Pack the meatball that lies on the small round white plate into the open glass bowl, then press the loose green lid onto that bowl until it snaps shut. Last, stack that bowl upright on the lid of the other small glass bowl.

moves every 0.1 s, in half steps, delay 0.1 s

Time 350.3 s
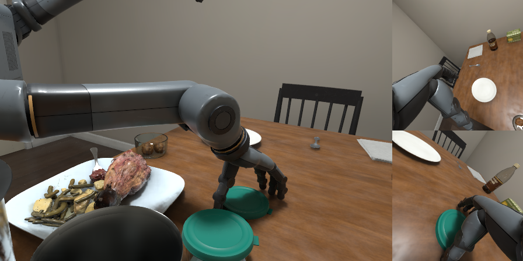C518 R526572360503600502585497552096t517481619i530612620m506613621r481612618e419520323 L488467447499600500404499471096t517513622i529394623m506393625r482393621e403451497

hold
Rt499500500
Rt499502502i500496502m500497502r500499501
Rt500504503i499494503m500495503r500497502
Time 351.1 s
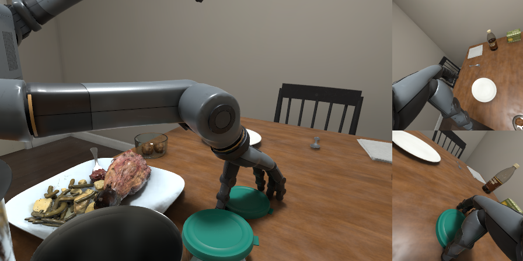C518 R526571360503600502585497552096t517487622i529605623m506607625r482608621e419520323 L487467447499600500404499471096t517513622i529394623m506393625r482393621e403451497

Rt500505502i500499501m500495500r500495500
Rt500506501i499493501m500495500r500496500
Rt500502501i500497501m500501500r500496500
Rt500499500i500501500m500499500r500495500
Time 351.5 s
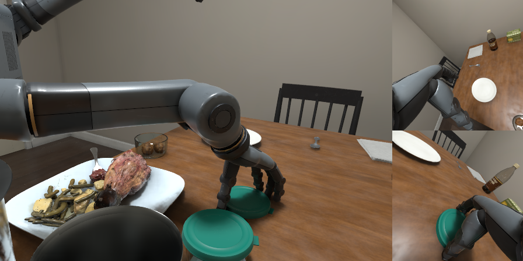C518 R526571360502600502585497552096t517489622i529601625m506602624r482602621e419520323 L487467447499600500404499471096t517513622i529394623m506393625r482393621e403451497

Rt500505501
Rt500507502i500499500m500498500
Rt500509502i500496501m500496500
Ri500495501m500495500r500497500
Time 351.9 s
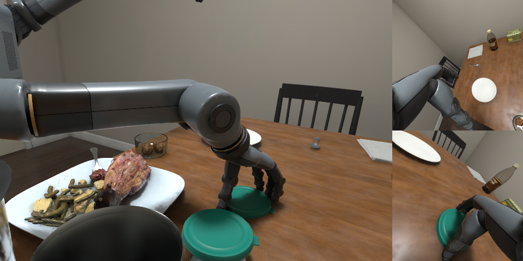C518 R526571360502600502585497552096t517489622i529602625m506603624r483597621e419520323 L487467447499600500404499471096t517513622i529394623m506393625r482393621e403451497

hold
hold
R500482500t501508503
R498458500
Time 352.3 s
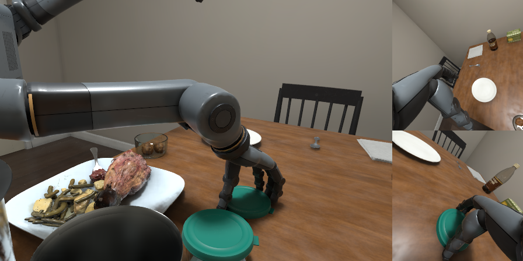C518 R526571360502600502585497552096t517490622i529601625m506602624r483595621e419520323 L487467447499600500404499471096t517513622i529394623m506393625r482393621e403451497

R498428502500498500500
R493412507500494500500
R481406517500492500500
R467414534500490500500
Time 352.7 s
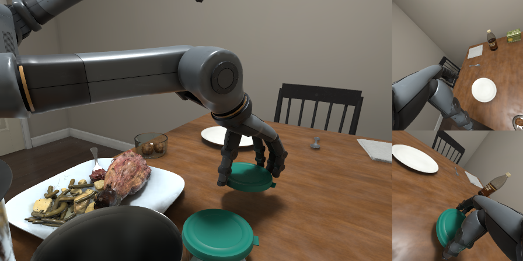C518 R525555361502600502584497555095t517490623i529601625m506602624r483595621e419515321 L487467447499600500404499471096t517513622i529394623m506393625r482393621e403451497

R448434549500488500500
R435458561500488500500
R427480568500490500500
R425496572500490502500
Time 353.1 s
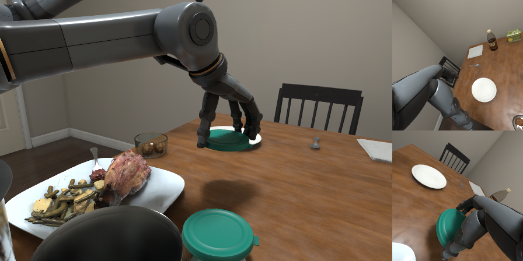C518 R513542373503600502579497561095t517490623i529601625m506602624r483595621e415509317 L487467447499600500404499471096t517513622i529394623m506393625r482393621e403451497

R425502574502490502500e480492485
R425504574502490502500e484492488
R423504572500490502500
R425504572500490500500
